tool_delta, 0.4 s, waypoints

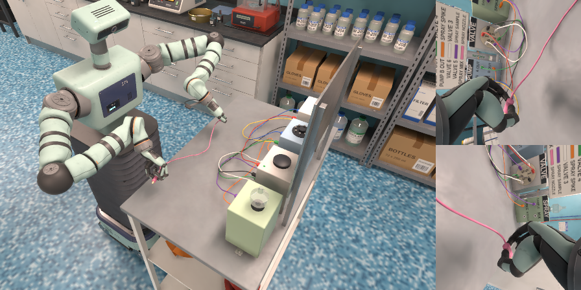R -212 783 648, -15 86 -48, 96 1 -29, 3, tips 15 28 90, 16 49 91, 6 38 53. L 32 785 1004, 37 87 33, -66 -1 75, 3, tips 15 -27 90, 15 -49 91, 5 -38 53. Base. Camera 864, 1 68 73, 100 -1 0

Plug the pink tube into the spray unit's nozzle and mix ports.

R504547457484502471497t501512494i501489494m500500500 L495461458514501524497t501494497i501506496m500500500
